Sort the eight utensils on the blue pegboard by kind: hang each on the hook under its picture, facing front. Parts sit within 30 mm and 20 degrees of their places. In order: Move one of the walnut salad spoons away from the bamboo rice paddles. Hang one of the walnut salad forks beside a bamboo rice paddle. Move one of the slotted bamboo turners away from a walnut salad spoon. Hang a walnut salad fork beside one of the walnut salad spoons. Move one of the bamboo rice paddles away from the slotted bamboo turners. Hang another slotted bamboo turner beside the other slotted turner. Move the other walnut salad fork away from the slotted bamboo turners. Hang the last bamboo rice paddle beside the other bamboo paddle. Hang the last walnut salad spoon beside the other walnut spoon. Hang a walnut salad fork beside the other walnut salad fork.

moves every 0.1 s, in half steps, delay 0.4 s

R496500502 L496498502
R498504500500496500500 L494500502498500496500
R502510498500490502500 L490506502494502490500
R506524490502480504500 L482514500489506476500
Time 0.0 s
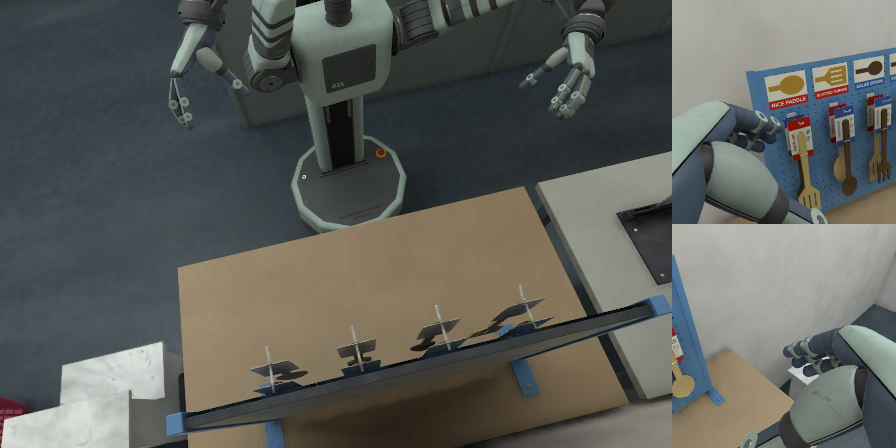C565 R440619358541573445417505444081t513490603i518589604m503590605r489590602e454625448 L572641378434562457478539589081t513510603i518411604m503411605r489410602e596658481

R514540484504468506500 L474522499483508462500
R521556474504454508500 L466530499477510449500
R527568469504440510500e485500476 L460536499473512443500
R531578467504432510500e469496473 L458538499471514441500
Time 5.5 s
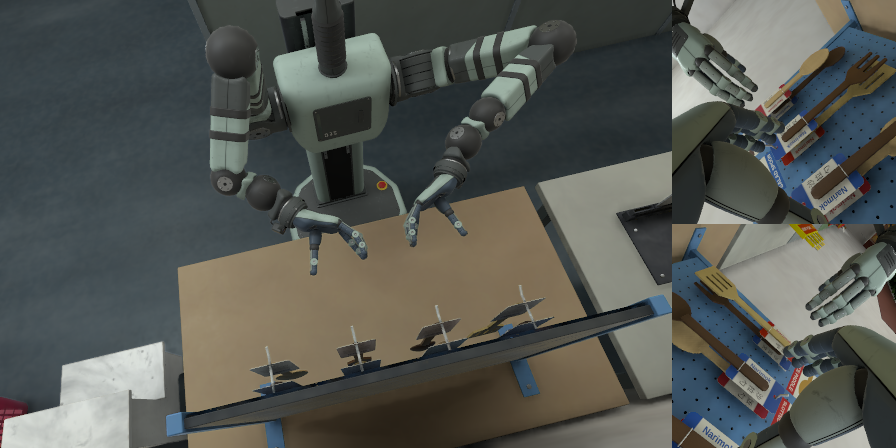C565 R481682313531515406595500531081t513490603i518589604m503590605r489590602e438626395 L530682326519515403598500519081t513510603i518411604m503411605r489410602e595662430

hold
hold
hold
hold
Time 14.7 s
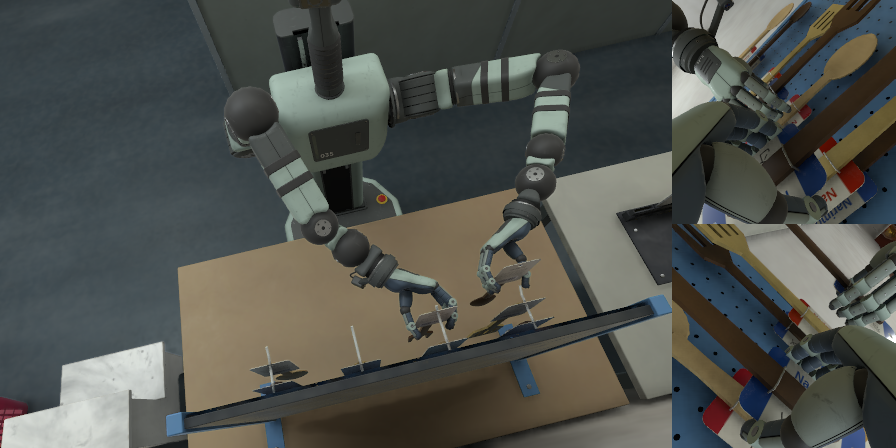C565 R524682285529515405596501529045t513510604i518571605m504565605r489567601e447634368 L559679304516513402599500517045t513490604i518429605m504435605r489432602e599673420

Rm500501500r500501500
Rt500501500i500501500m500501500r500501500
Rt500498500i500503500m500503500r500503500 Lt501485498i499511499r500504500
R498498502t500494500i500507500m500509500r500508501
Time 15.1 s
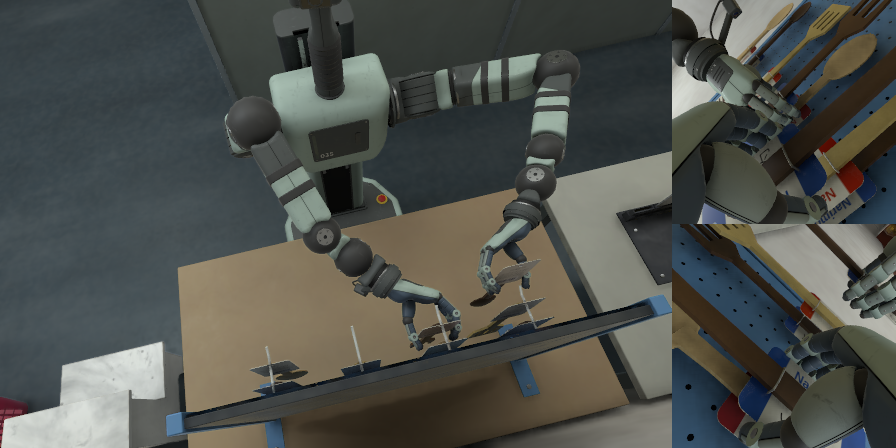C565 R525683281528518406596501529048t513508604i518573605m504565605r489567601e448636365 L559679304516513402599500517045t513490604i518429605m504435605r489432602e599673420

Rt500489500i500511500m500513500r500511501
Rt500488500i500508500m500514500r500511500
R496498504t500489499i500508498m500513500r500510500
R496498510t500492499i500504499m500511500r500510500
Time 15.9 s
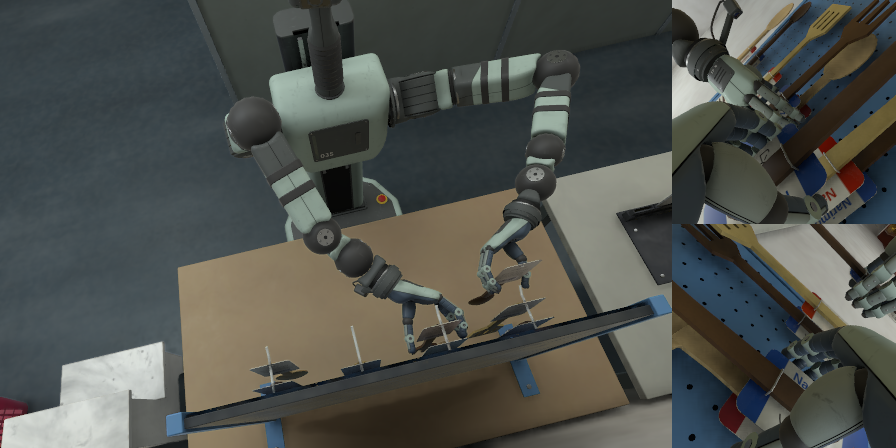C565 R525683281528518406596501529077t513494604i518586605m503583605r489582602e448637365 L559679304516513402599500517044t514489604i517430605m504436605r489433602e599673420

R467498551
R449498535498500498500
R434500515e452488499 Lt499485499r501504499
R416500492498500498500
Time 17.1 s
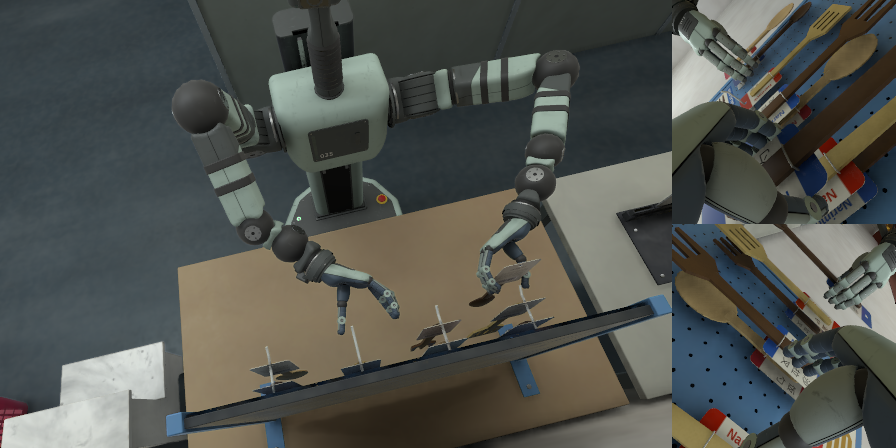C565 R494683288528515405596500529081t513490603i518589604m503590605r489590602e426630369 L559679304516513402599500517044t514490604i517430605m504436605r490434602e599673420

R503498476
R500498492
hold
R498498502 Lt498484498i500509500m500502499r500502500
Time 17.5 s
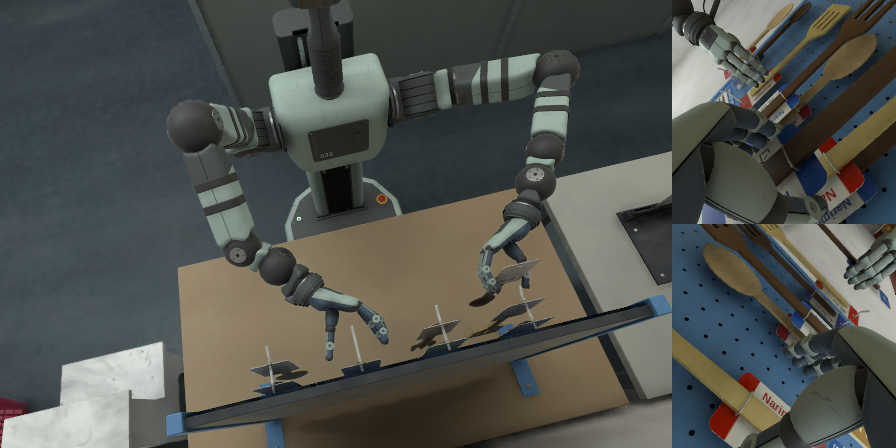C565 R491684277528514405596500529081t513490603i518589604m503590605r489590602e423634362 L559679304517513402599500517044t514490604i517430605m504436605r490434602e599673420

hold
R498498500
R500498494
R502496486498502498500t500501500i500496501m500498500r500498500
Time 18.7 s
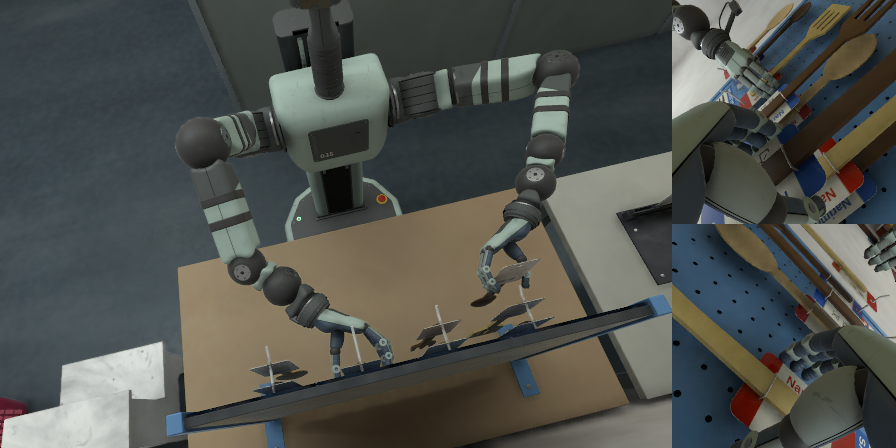C565 R493683268528513405596499528072t513496605i518580606m503583605r489584602e426638356 L559679304517513402599500517044t512489604i518429605m504436604r490433602e599673420

Rt500504500i500496500m500495500r500495500
Rt500504500i500496500m500495500r500495500
Rt500499500i500501500m500495500r500495500
Ri500501500m500495500r500495500
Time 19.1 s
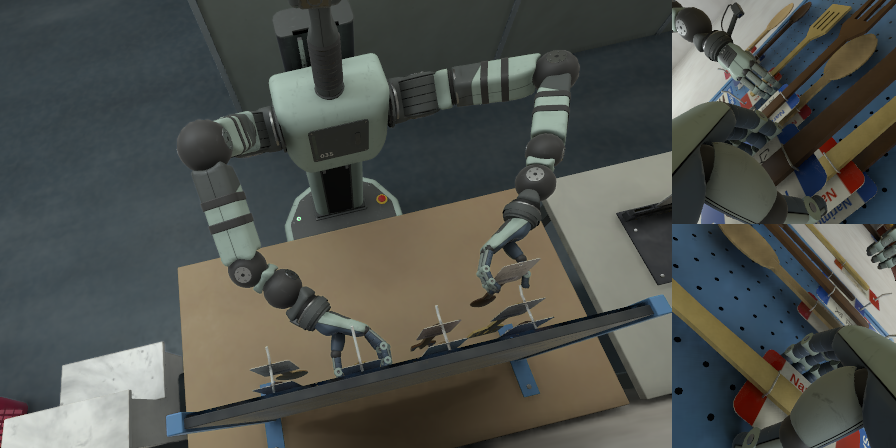C565 R493683267528513405596499528061t513502605i518575605m504576605r489577602e427639356 L559679304516513402599500517044t513489604i518429605m504436604r490433602e599673420

Rm500495500r500495500
Rt500502500i500499500m499500500r500496500
Rt500509500i500495500m500499500
Rt500516499i500492500m500498499r500498500
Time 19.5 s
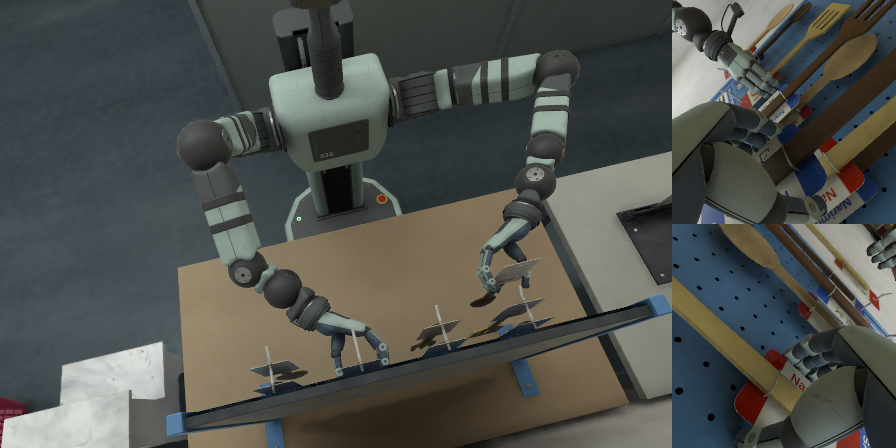C565 R493683267528513405596499528056t513503605i518574605m504570605r489571602e427639356 L559679304516513402599500517044t513489604i518429605m504436604r490433602e599673420

Rt500516499i499491500m500496499r500498500
Rt501515498i499489499m500494499r500497500
Rt501514499i500488499r500496500
Rt500514499i500488499
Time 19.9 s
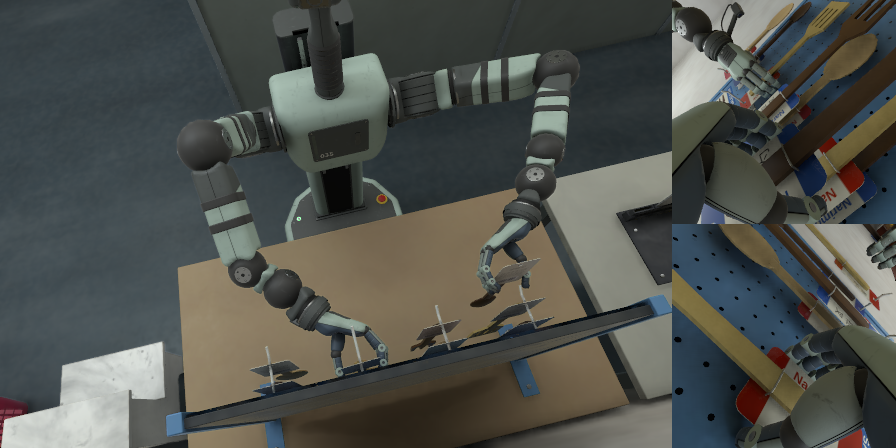C565 R493683267528513405596499528051t513506605i518572605m503567605r489567602e427639356 L559679304516513402599500517044t513489604i518429605m504436604r490433602e599673420

Rr500496499
Ri500490500
hold
R496498508
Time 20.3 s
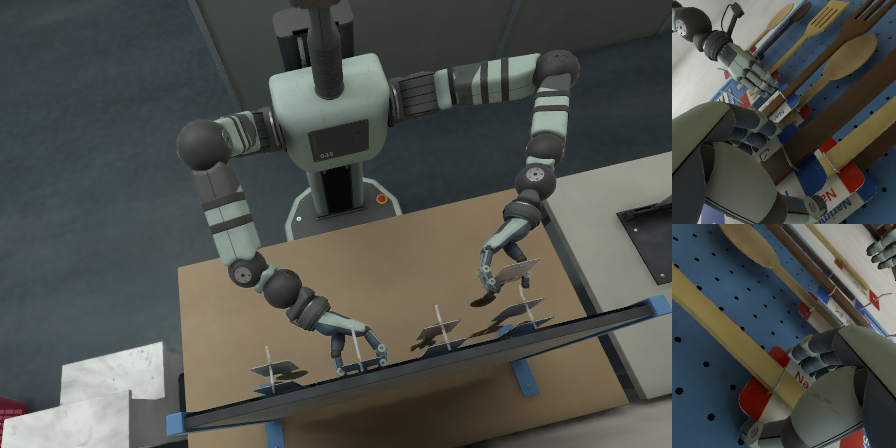C565 R493683267528513405596499528044t513509604i518570605m503563604r489566602e426639356 L559679304516513402599500517044t513489604i518429605m504436604r490433602e599673420

R494496516
R491496528
R489498538
R489498544 L488496502
R489496542 L476498497
R489494536 L456498491
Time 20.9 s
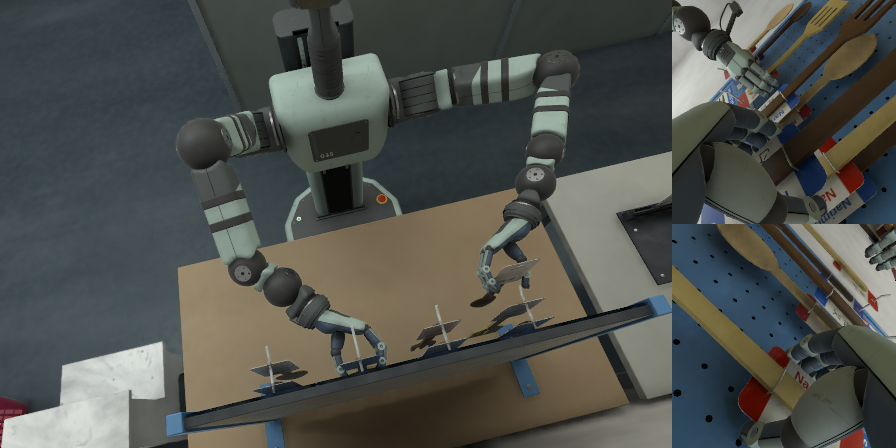C565 R493683268528513405596499528045t513509604i518570605m503563604r489566601e426638357 L559679304516513402599500517044t513489604i518429605m504436604r490433602e599673420

R489490532 L436498487
R489484530 L414498482500500502500
R489482532 L398496480e469464437
R483486534 L388496479e462462429
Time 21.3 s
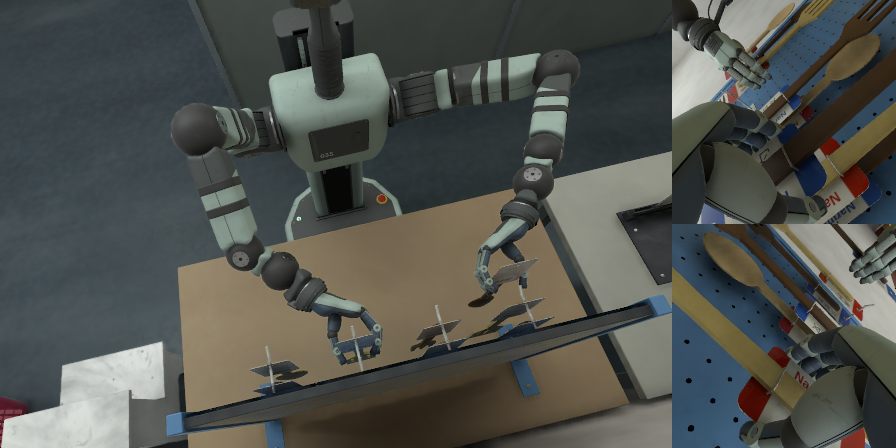C565 R491682276528513405596499528045t513509604i518570605m503563604r489566601e425634361 L557679304516513402599500517045t513489604i518429605m504436604r490433602e599672419

R473492531 L388498477e452458425
R456496517e462496511 L386498477e442456425
R438498503 L386498477e434460424
R416502490500502500500 L387498475500498500500e428466426
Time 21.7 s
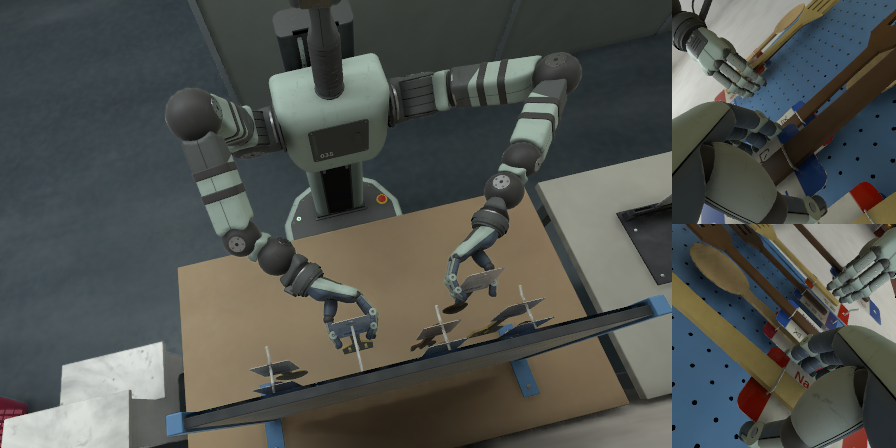C565 R490680282528513405596499528045t513509604i518570605m503563604r489565601e423631367 L541679300517513402599501517045t513489604i518429605m504436604r490433602e594666410

R404504484 L389496475e422470430
R402502480 L392496478e419474436
R406502480498500502500 L400498478e421480442
R420504484 L423498474e431492452
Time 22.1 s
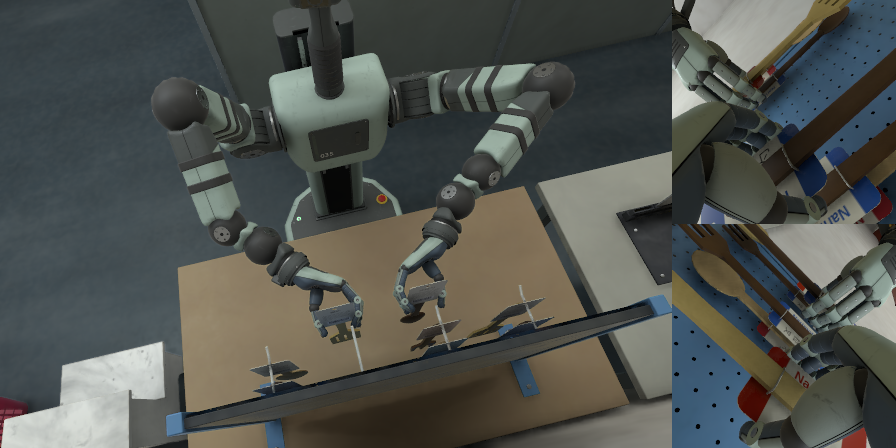C565 R482679286527513405596500528045t513509604i518570605m503563604r489565601e416630370 L518679294517513402599501517044t513489604i518429605m504436604r490433602e583657395

R438502487 L447498471e447502463
R460500491 L475498471
R478498498 L494496478
R492498502
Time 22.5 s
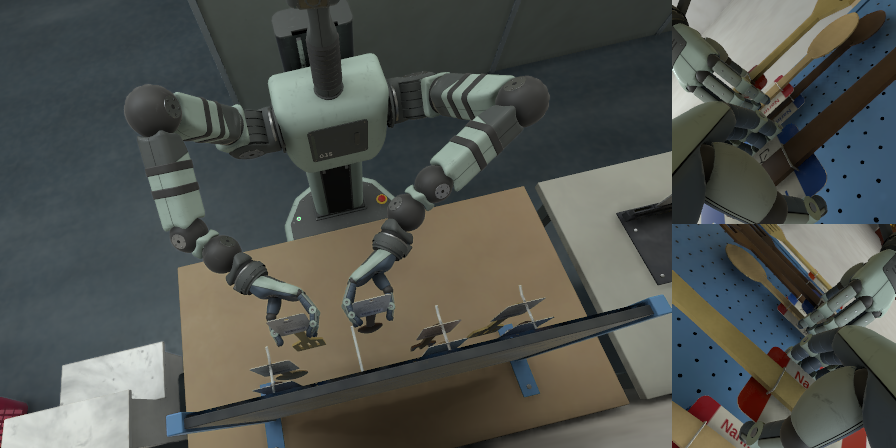C565 R462680282527513404596500527045t513509604i518570605m503563604r489565601e403633370 L496678289518513402598501518044t513489604i518429605m504436604r490433602e566651382

L504498500t501485498i500511499r499503500
hold
hold
hold
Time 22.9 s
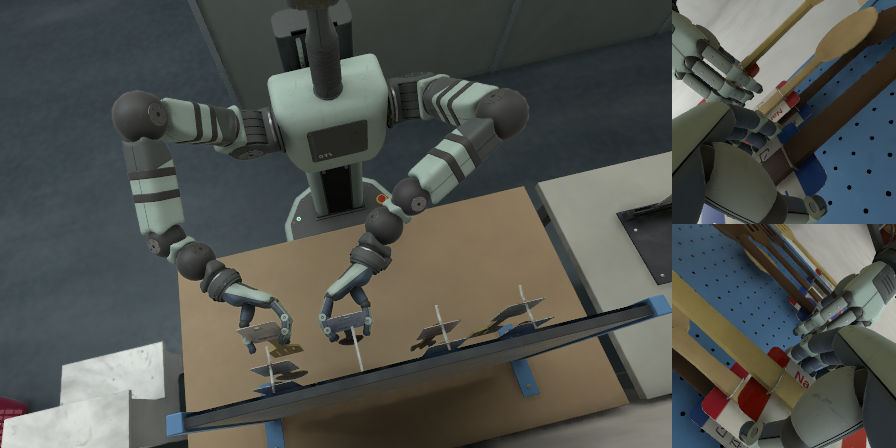C565 R452680279527512404596501527045t513509604i518570605m503563604r489565601e397635370 L488678282518514403598501518044t513489604i518429605m504436604r490433602e558651376

Rt499515499r501497500
L504498504
R504498504 L506498504
hold
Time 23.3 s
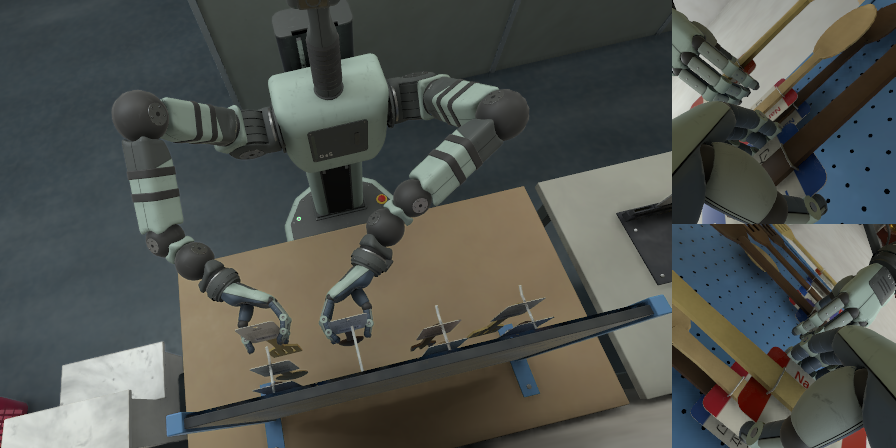C565 R451680279527512404596501527045t513509604i518570605m503563604r489565601e397636370 L488678282518513402598501518044t514489604i518430605m504436604r489433602e558652376

R504498504
hold
hold
L504500500
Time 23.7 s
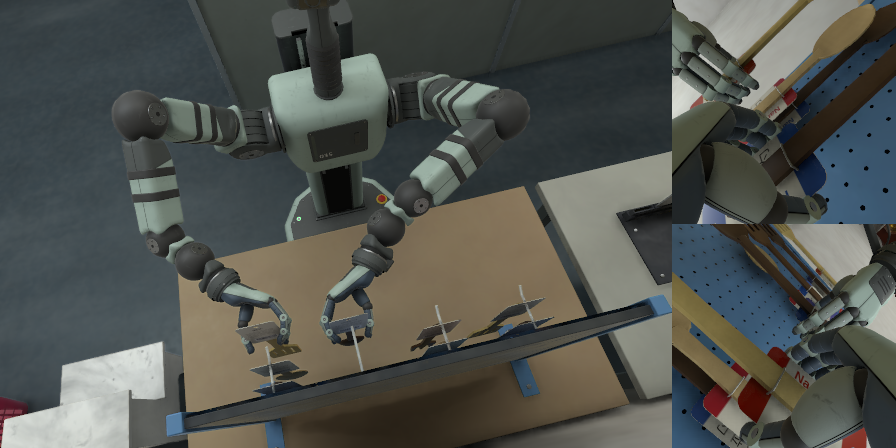C565 R452680279526512404596501527045t512509604i518570605m503563604r490566602e397636370 L489678282518514402598501518044t514489604i518430605m504436604r489433602e558652376

L506502496
L506502494
L506500492
L504500492t499486499
L504500492
L504502494
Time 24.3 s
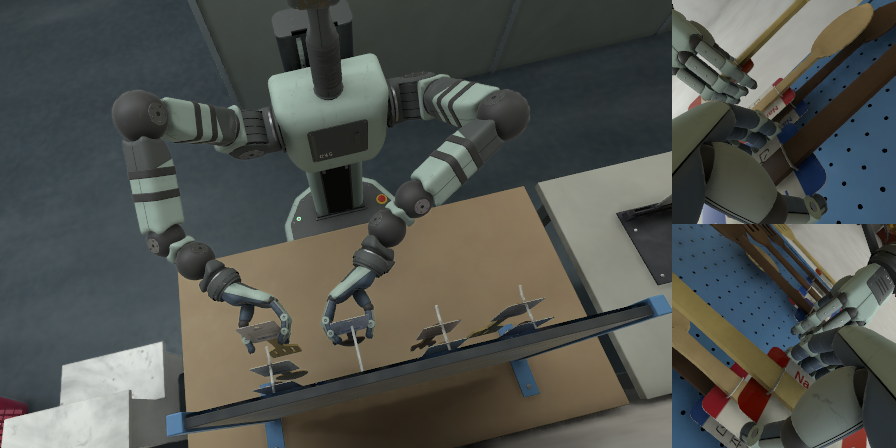C565 R452680279526512404596501527045t512509604i518570605m503563604r490566602e397635370 L489679282518514402598501518044t514489604i518430605m504436604r489433602e559652376

L504502496
L502500498
hold
hold
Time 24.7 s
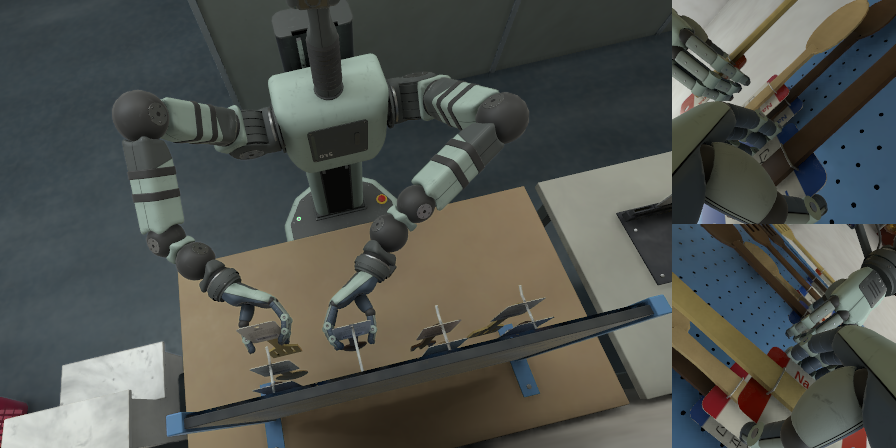C565 R452680279526512404596501527045t512509604i518570605m503563604r490566602e397635370 L490679279518514402598501518044t513489604i518430605m504436604r489433602e558653375

hold
L504502498
Rt501515499i499490499r500497500 L506506492
L506508484502500500500
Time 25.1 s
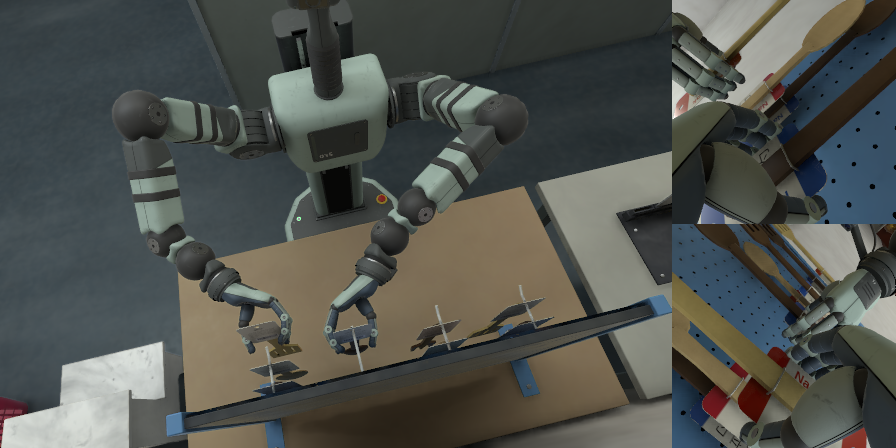C565 R452680279526512404596501527045t512509604i518570605m503563604r490566602e397635370 L490680278518514402598501518044t513490604i518430605m504436604r489433602e558653375

L509504476504500500500
L511500468504502500500
L511500464504502500500t500489499i500507500
L511500470t500496500i500502500m500501500r500501500
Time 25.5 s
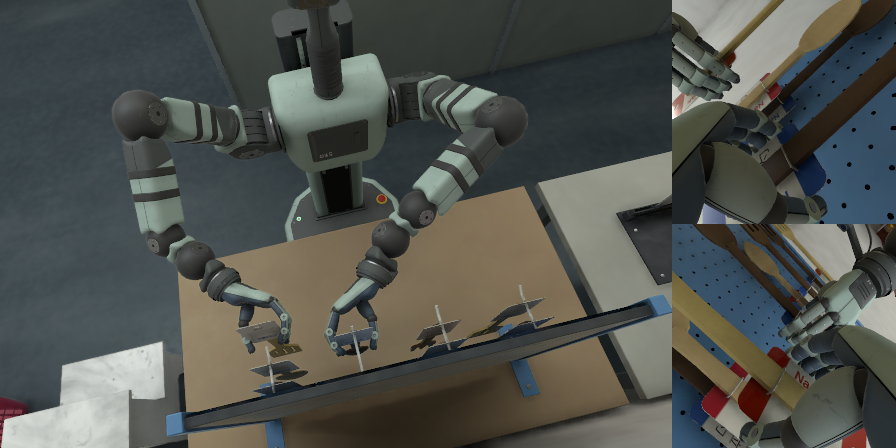C565 R452680279526512404596501527045t513509604i518570605m503563604r490566602e397635370 L491681277517514403598501518044t513490604i518430605m504436604r489433602e558654374

L508500478502500500500t500501500i500499500m500499500r500499500
hold
Lm500499500r500499500
Lt499500500i500499500m500499500r500499500
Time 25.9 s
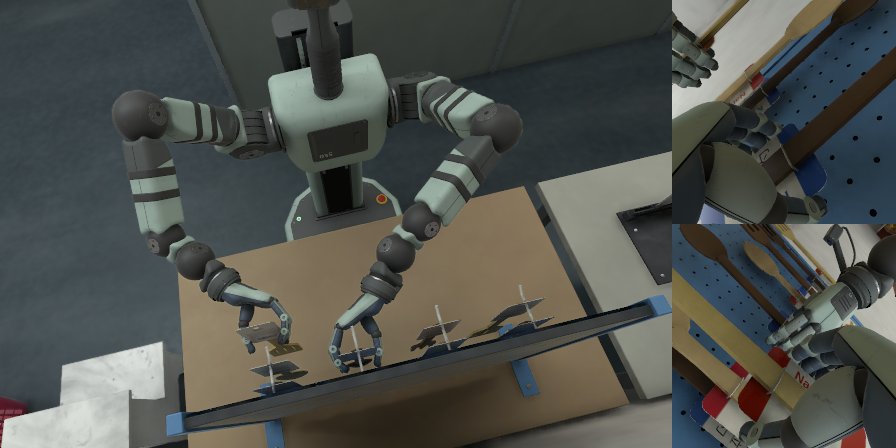C565 R452680279526512404596501527045t513509604i517569605m503563604r490566602e397635370 L493682269517517403599501517044t513490604i518430605m504436604r489433602e556656372

L502498502t500502500i500497500m500497500r500497500
Lt500506500i500494500m500491500r500492500
Lt500511500i500490500m500488501r501490500
Lt500511501i500492501m500486501r501489500
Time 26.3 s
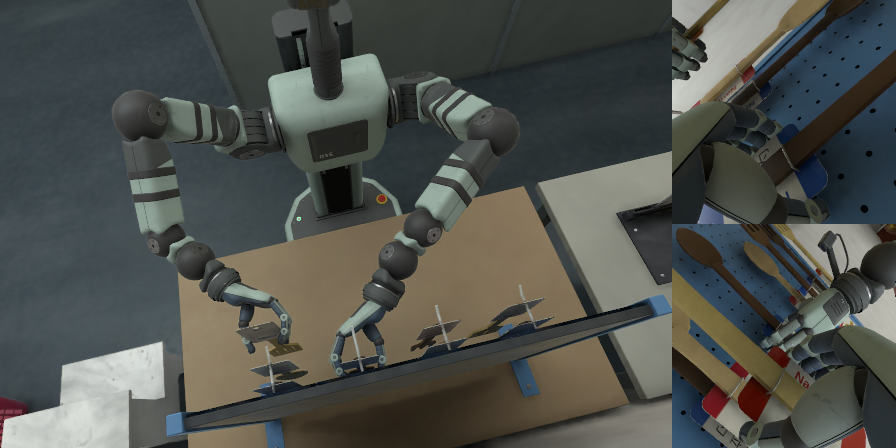C565 R452680279526512404596501527045t513509604i517569605m503563604r490566602e397635370 L493682267517517403599501517048t513492604i518428605m504434604r488432602e555657371

L502498506t500510500i500491500m500487501r501491500
L500498512t500508499i500493499m500489500r500491500e506506498
L498498520r500494500
L495500532r500495500
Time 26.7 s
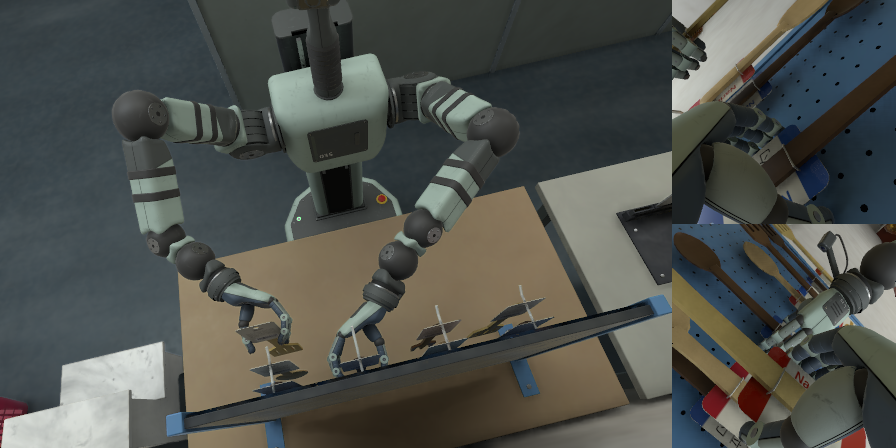C565 R452680279526512404596501527045t513509604i517569605m503563604r490566602e397635370 L493682267517517403599501517066t513500604i518419605m503424605r489423602e555657370

L491498546m500498500
L489498560m500499500
L490498568
L503498566
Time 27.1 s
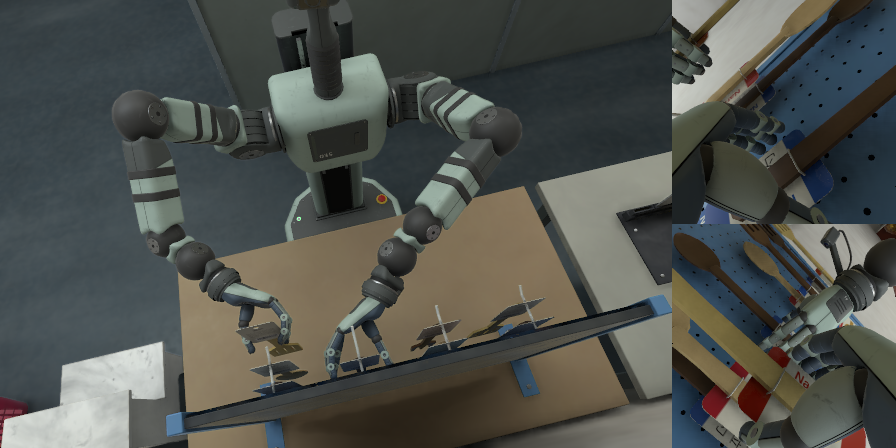C565 R452680279526512404596501527045t513509604i517569605m503563604r490566602e397635370 L493682270517517403599500517081t513510604i518411604m503412605r489412602e556657371

L519498560e535492529
L543500547498498500500e549502531
L565500537e559510537
L585500528498498500500e567518546
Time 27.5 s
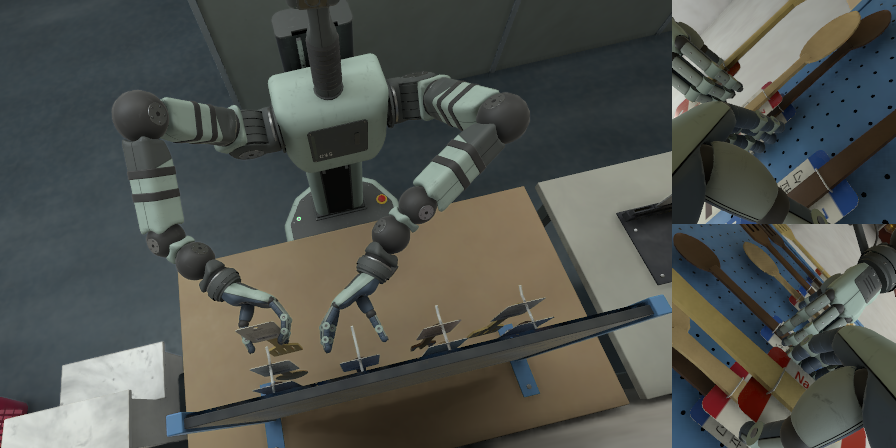C565 R452680279526512404596501527045t513509604i517569605m503563604r490566602e397635370 L490682282516517403599501517081t513510603i518411604m503410605r489410602e559653375

L595498524496500500500
L596500518
L586500512496500498500
L566498497
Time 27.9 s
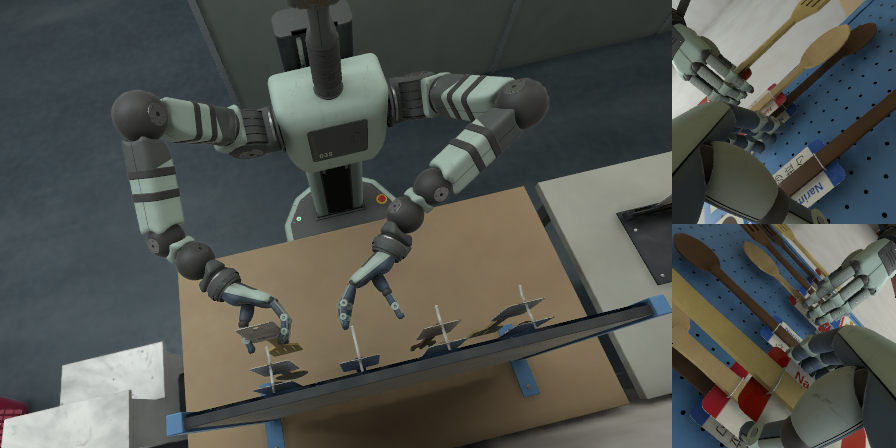C565 R452680279527512404596501527045t513509604i517569605m503563604r490566602e397635370 L500682291517516403598501518081t513511603i518411604m503410605r489410602e568652382

L546500483
L527500477
Rt499515499i501491500r500497500 L512500480
hold
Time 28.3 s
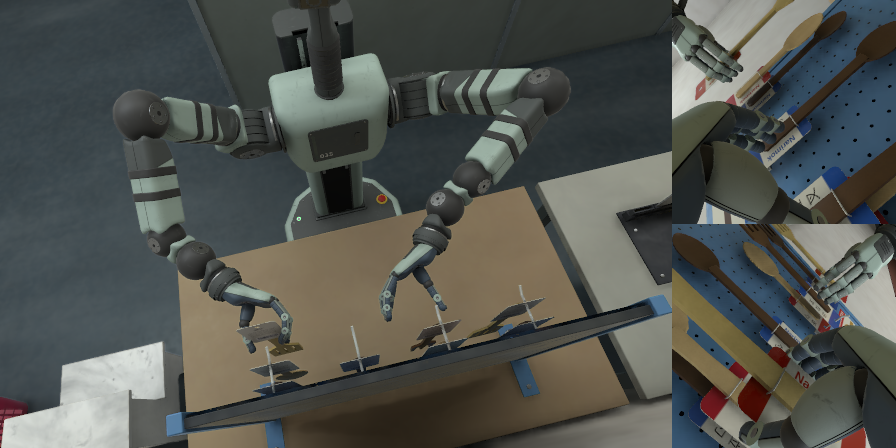C565 R452680279526512404596501527045t513509604i517569605m503563604r490566602e397635370 L517682293518514403598501518081t513511603i518411604m503410605r489410602e582657393

L500498500
hold
hold
L502498494498500500500
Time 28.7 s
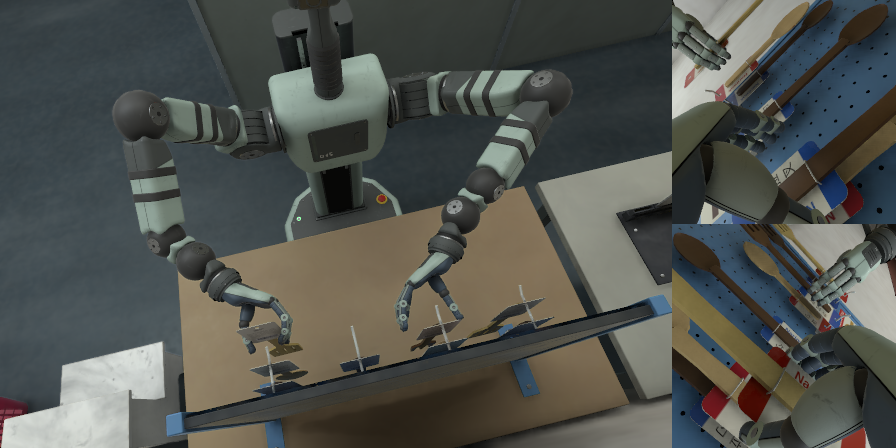C565 R452680279526512404596501527045t513509604i518570605m503563604r490566602e397635370 L524682289518513402598500518081t513511603i518411604m503410605r489410602e584659394

L502496484t500498501i500502501m500502500r500502500
L505496476t500495501i500505501m500505500r500505500
L505496472r500505500
L505498474t500495501i500505501m500505500r500505500
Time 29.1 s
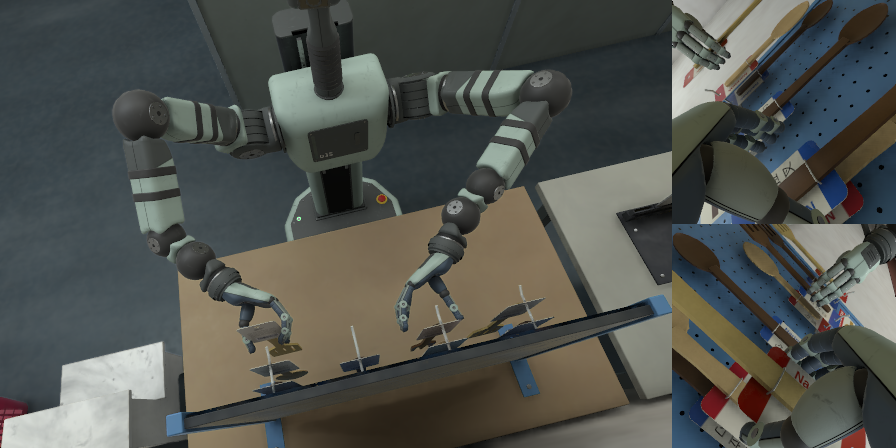C565 R452680279526512404596501527045t512509604i519570605m503563604r490566602e397635370 L524682289518513402598500518081t513511603i518411604m503410605r489410602e584659394

L504498480i500505500m500505500r500505500e496510484
Li500505500m500505500r500505500
Li500504500m500505500r500505500
L500498504498500500500t500499500i500504500m500505500r500505500
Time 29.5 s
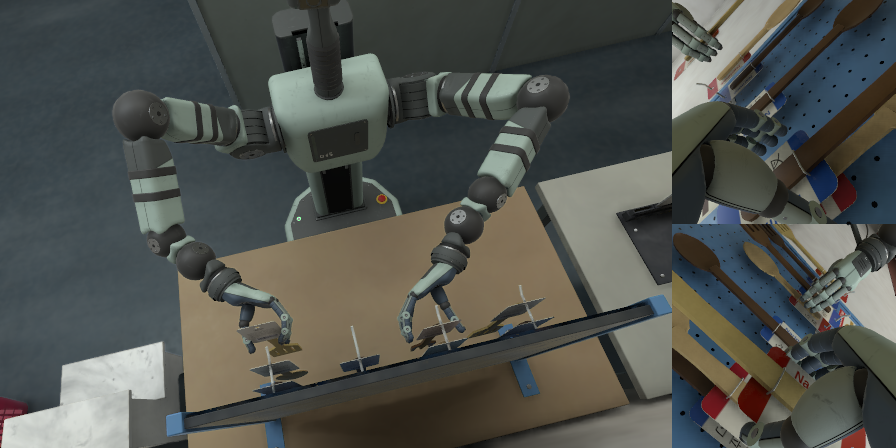C565 R452680279526512404596501527045t512509604i519570605m503563604r490566602e397635370 L525682283518513402598500518079t513507604i518416605m503415605r489415602e582660391

Lt500498500i500504500m500505500r500505500
Rt501515499 Li500504500m500505500r500505500
Lt500498499i500504500m500505500r500505500
Lt500497500i500504500m500505500r500505500
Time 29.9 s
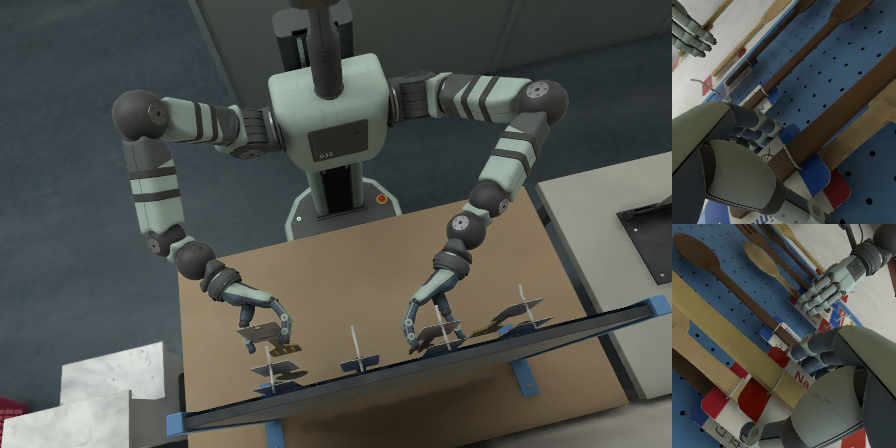C565 R452680279526512404596501527045t512509604i519570605m503563604r490566602e397635370 L526682281518513402598500518070t513503605i518421606m503421605r490421602e581661389

Lt500497500i500504500m500505500r500505500
Lt500496500i500505500m500505500r500505500
Lt500495500i500505500m500505500r500504500
Lt500501500i499500500m500501500r500504500
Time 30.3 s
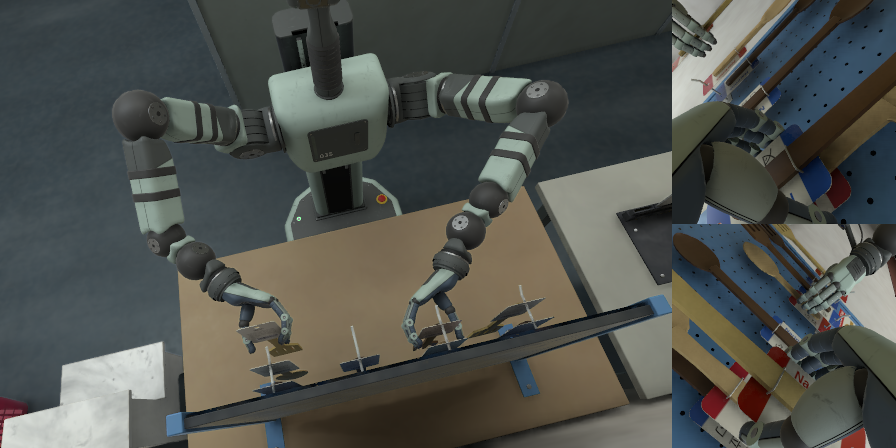C565 R452680279526512404596501527045t513509604i519570605m503563604r490566602e397635370 L526682281518512402598500518061t513501605i518427605m504427605r490428602e581661389

Lt500495501i500502500m500501500
Lt500489500i500506499m500502499r500501500
Lt500483500i500509499m500503499r500501500
Lt500486499r500502500
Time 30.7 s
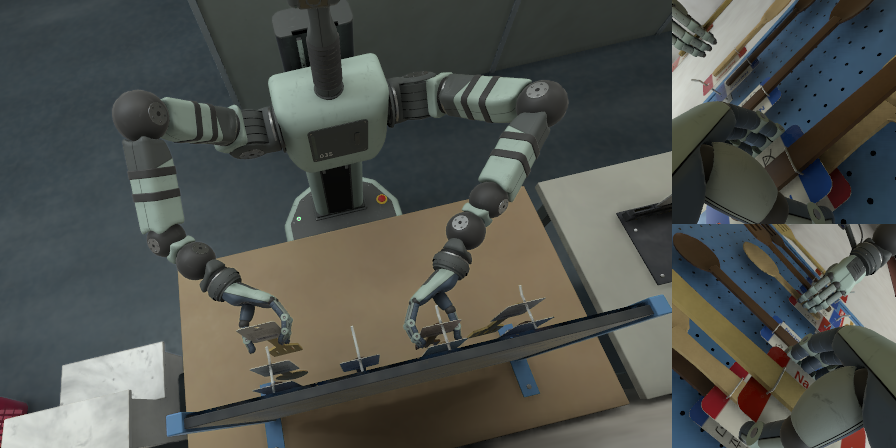C565 R452680279526512404596501527045t513509604i519570605m503563604r490566602e397635370 L526682281518512402598500518053t513497605i518431605m504433605r490433602e581661389

Lt500485499i500511499m500504499
Lt500486499r500503500
Lm500503500r500504499
hold
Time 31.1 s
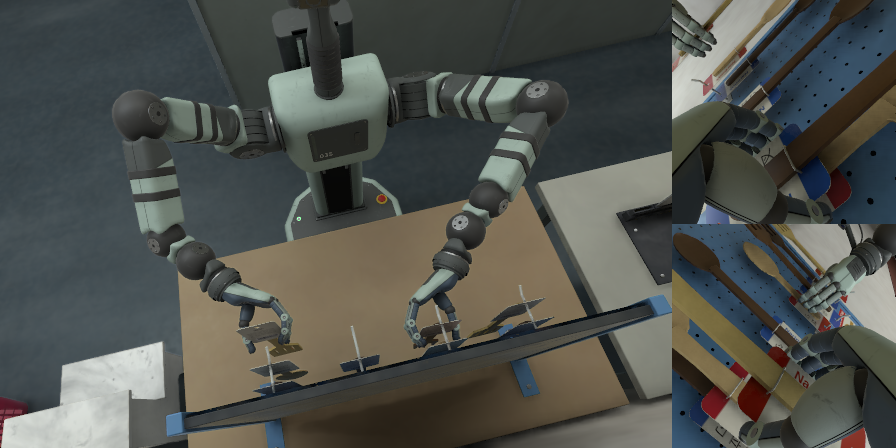C565 R452680279526512404596501527045t513509604i519570605m503563604r490566602e397635370 L526682281518512402598500518048t513494605i518432605m504435605r489433602e581661389

L498498508
L498496518
L495494528
L493490534
L493486534
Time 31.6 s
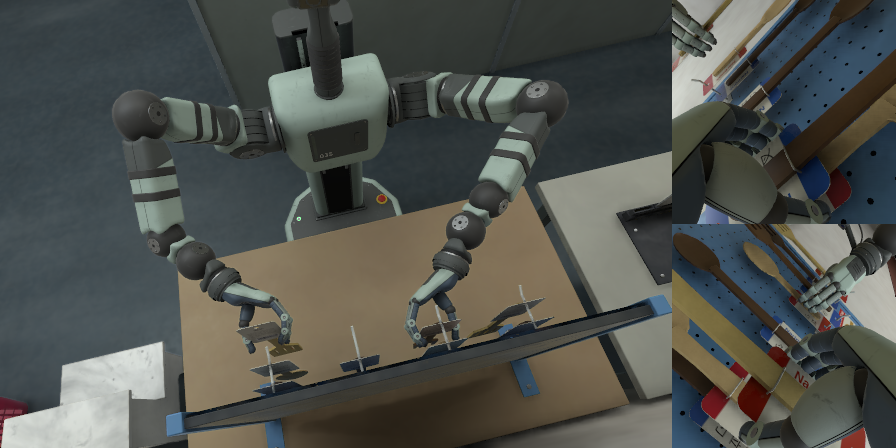C565 R452680279526512404596501527045t513509604i519570605m503563604r490566602e397635370 L526682281518512402598500518046t513493605i518432605m504437604r489435602e581661389

L493484532
L489484534
L481486536
L463490525500498502500
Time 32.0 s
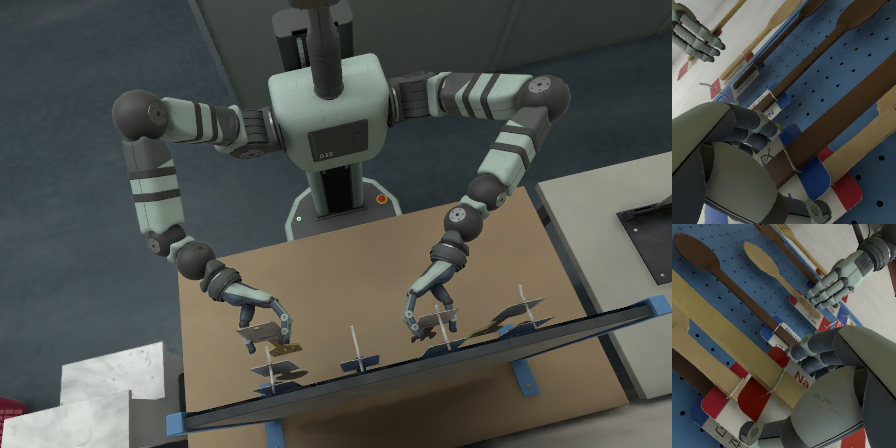C565 R452680279526512404596501527045t513509604i519570605m503563604r490566602e397635370 L524681286518512402598500518046t513494604i518433605m504437605r489435601e583660392

L444496511
L422500494e451480453
L406502484500498502500e435480441
L398502478e423480436
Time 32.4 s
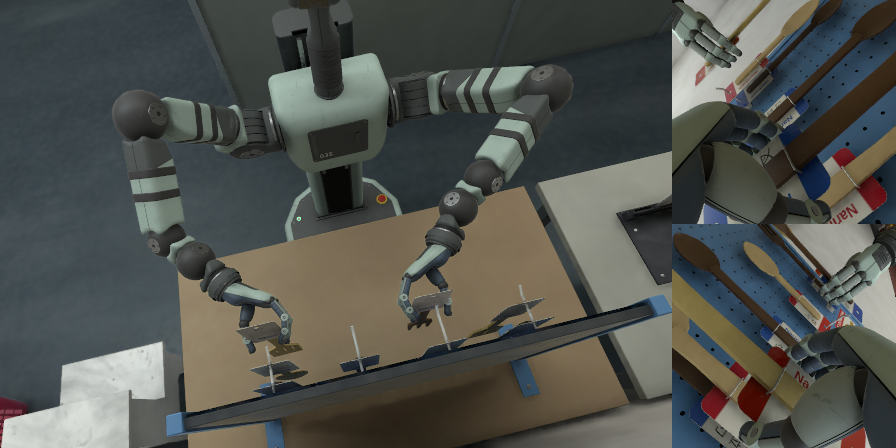C565 R452680279526512404596501527045t513509604i519570605m503563604r490566602e397635370 L523678291518512402598500518046t513494604i518433605m504438605r489435601e584658396

Ri499490500 L401504476e419484438
L421502474498498502500e429494448
L443500473e443502461
L473500475e465506473
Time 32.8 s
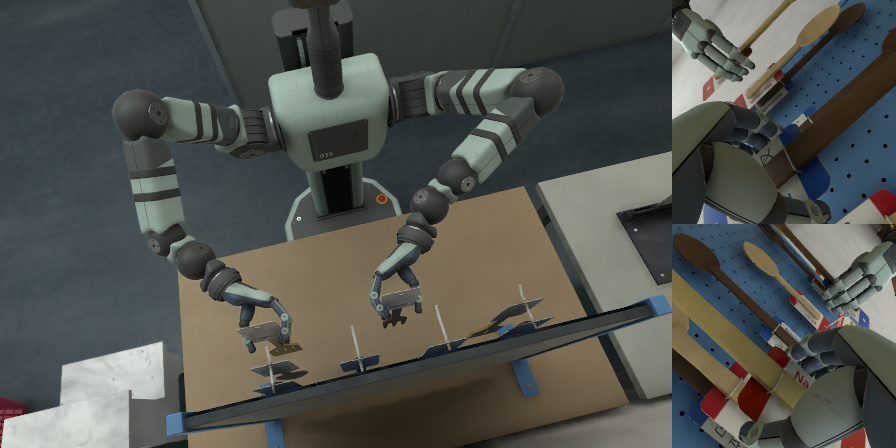C565 R452680279526512404596501527045t513509604i519570605m503563604r490566602e397635370 L507678292519512403598502519046t513494604i518433605m504438605r489435601e575653388

L492498480500500500500e484506484
L502498490
hold
hold
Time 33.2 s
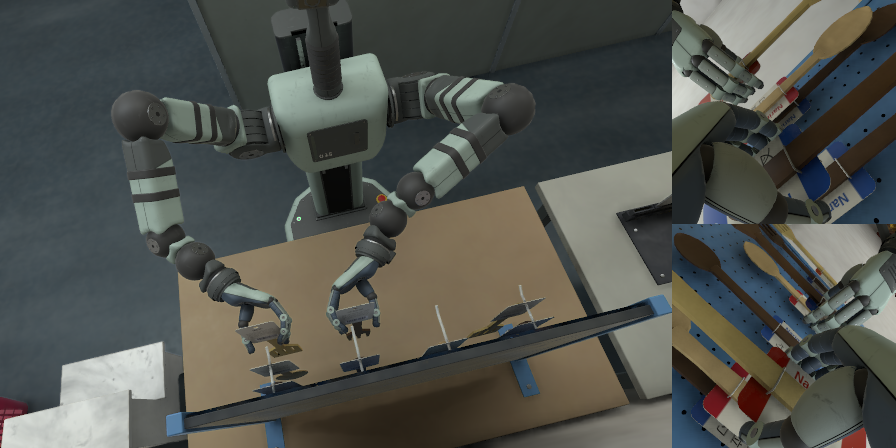C565 R452680279526512404596501527045t513509604i518570605m503563604r490566602e397635370 L490679285520512403598503521046t513494604i518433605m504438605r489435601e560651378

hold
L504498498
L506498494
L506500490
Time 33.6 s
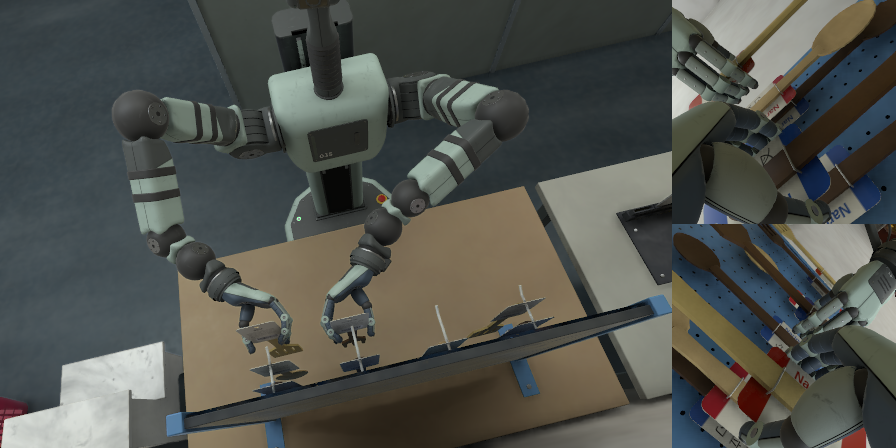C565 R452680279526512404596501527045t513509604i518570605m503563604r490566602e397635370 L489679282520512403598503521046t513494604i518433605m504438605r489435601e558651376

L506500492
L504500492
L504500492
L504502494
L504502496
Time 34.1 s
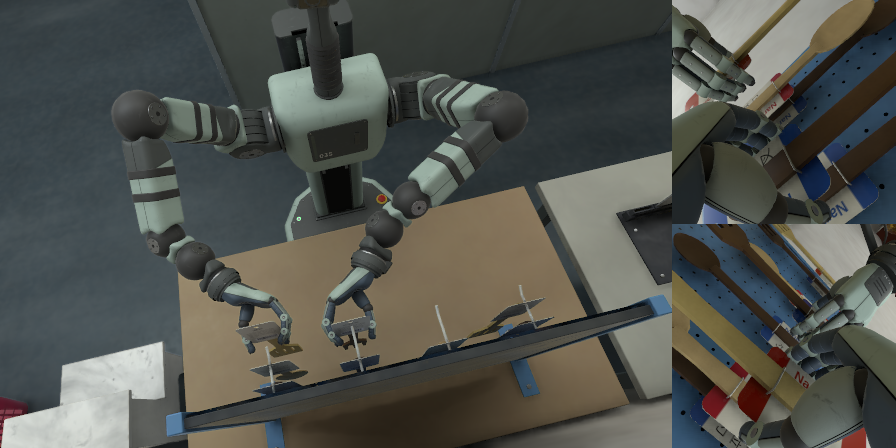C565 R452680279526512404596501527045t513509604i518570605m503563604r490566602e397635370 L489679281520512403598503521046t513494604i518433605m504438605r489435601e558652375

hold
hold
L502498502
hold
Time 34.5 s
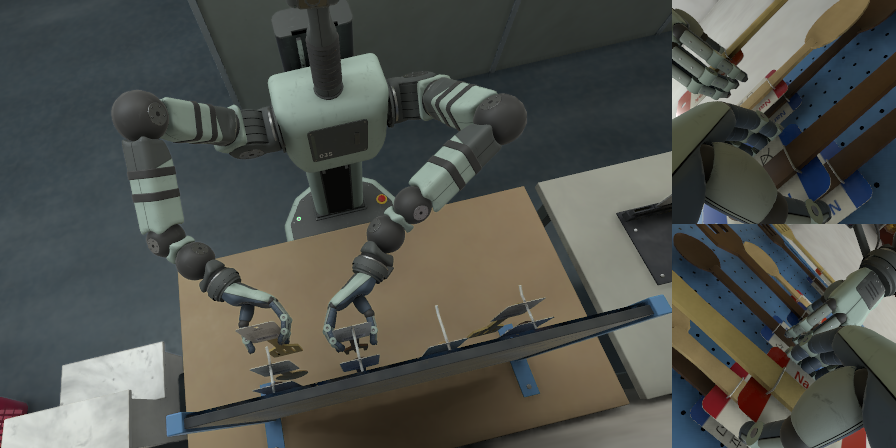C565 R452680279526512404596501527045t513509604i518570605m503563604r490566602e397635370 L490679279520512403598503521046t513494604i518433605m504438605r489435601e557653375

hold
L502502500
L502504496
L504506490502500500500
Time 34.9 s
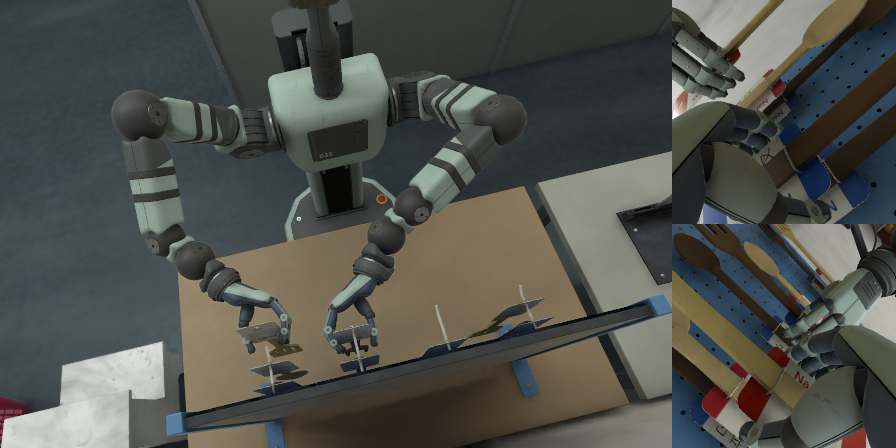C565 R452680279526512404596501527045t513509604i518570605m503563604r490566602e397635370 L490679278520512403598503521046t513494604i518433605m504438605r489435601e557653374

L504506488504500500500t500490500i499507500r501501500
L504504488506500500500t500497500i500503500m500501500r500501500
L504502492t500501500i501500500m500499500r500499500
L504500496502500502500i500499500
